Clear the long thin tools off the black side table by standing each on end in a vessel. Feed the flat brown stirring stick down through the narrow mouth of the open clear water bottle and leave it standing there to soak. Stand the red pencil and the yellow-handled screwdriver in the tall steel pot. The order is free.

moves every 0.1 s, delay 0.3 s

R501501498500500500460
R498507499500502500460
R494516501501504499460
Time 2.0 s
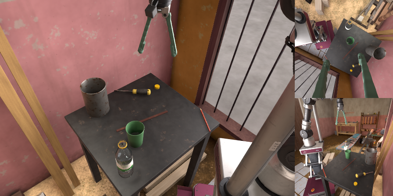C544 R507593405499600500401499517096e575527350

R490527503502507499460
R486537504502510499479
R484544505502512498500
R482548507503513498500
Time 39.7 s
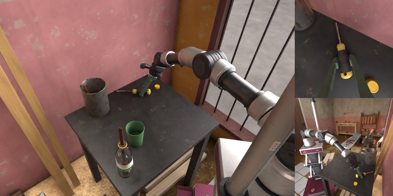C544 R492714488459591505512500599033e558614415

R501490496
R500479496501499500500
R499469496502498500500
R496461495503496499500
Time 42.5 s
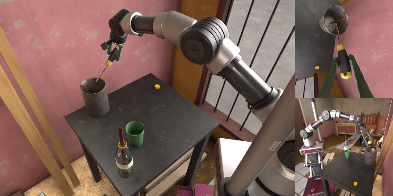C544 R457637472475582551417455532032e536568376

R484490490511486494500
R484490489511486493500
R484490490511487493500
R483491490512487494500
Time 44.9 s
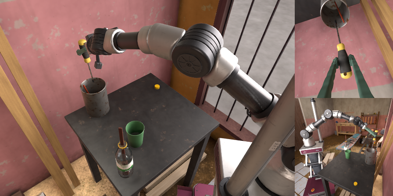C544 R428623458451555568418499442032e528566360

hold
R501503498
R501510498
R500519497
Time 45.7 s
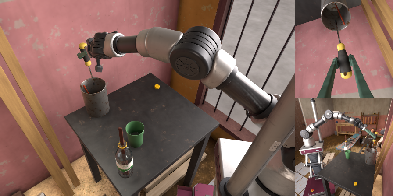C544 R428631458452555568418500442032e526569359

R501549497
R501547497
R501545497
R502542497
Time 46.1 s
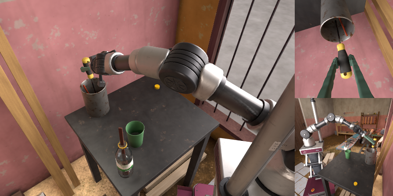C544 R428648458452555568418500442032e520577356

R502534497
R502526498
R501517497
R501509497
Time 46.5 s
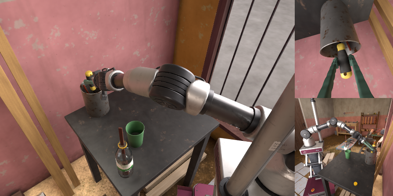C544 R428668458452555568418500442032e513593352

R501504497
R501504498
hold
hold
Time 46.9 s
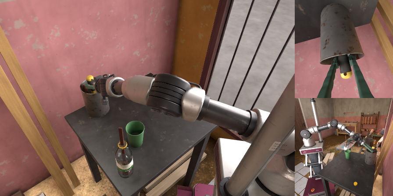C544 R428672458452554569418500442032e512597351

R502504498500500500514
hold
R501504498
hold
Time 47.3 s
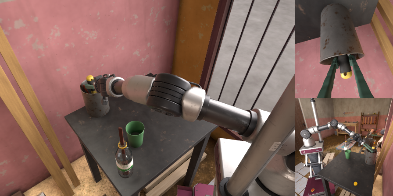C544 R428672458452554568418500442033e512597351

hold
hold
hold
R501502498e507498523
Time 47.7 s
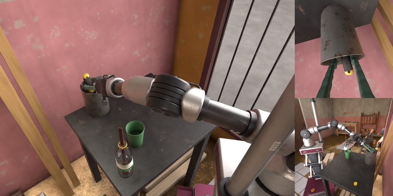C544 R428673458452555568418500442047e512597351

hold
R501501498
Re507497522
hold
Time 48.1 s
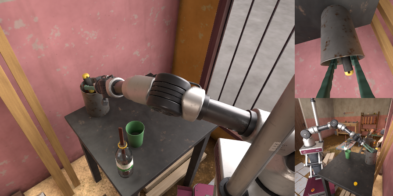C544 R428673458452555568418500442047e512596353

R502501498e508497524
hold
Re510496526
hold
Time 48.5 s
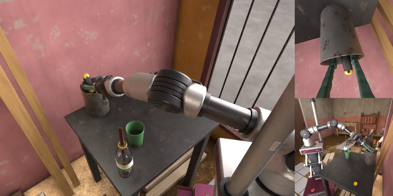C544 R428673458452555568418500442047e513595355

Re512496531
Re514496534
Re514498533
R503499497e513498529
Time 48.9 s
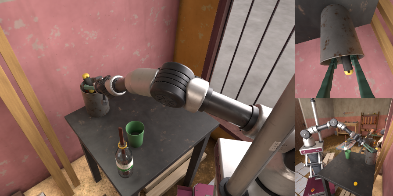C544 R428673458452555568418500442047e515593358

R504496494e511495521
R506489490
R510483485
R512479482
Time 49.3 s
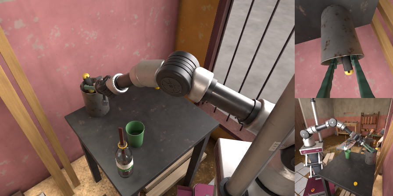C544 R429672457452555569418500443047e520588367

R514475481
R515474481500500500523
R514470480
R512472482
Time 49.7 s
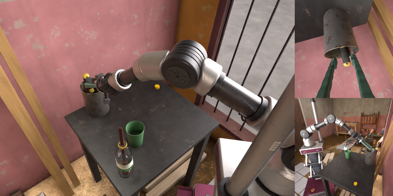C544 R432663451451554568419500442047e522579364

R510477487
R507485491
R503494495
hold
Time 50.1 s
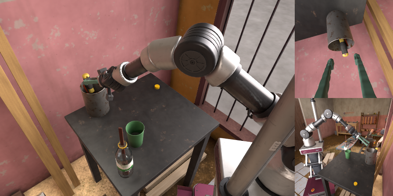C544 R438649443451554568419500442070e530563358

hold
hold
hold
hold
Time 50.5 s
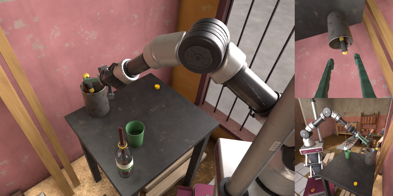C544 R439648442451554568419500442070e531561357

R500500499
R500500499
hold
hold
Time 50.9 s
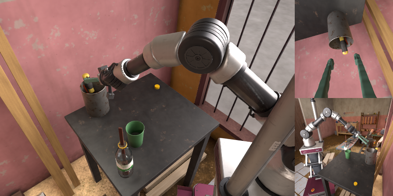C544 R439648442451554568419500442070e531561357

hold
R500501499
hold
hold
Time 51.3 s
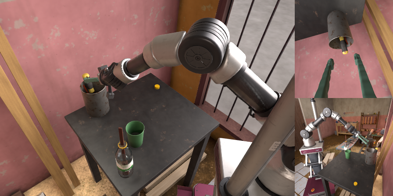C544 R439648442451554568419500442070e531561357

hold
hold
hold
hold
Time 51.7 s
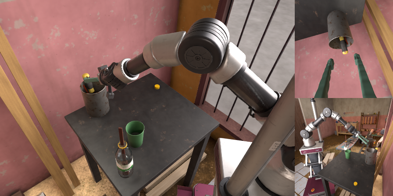C544 R439648443451554568419500442070e531561357

hold
hold
hold
hold
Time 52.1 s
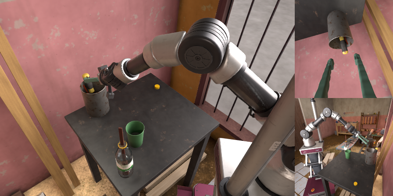C544 R439648442451554568419500442070e531561357

hold
hold
hold
hold
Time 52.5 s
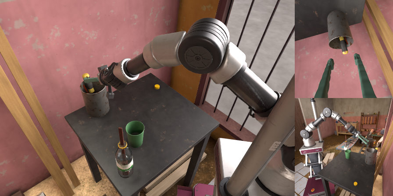C544 R439648442451554568419500442070e531561357

done
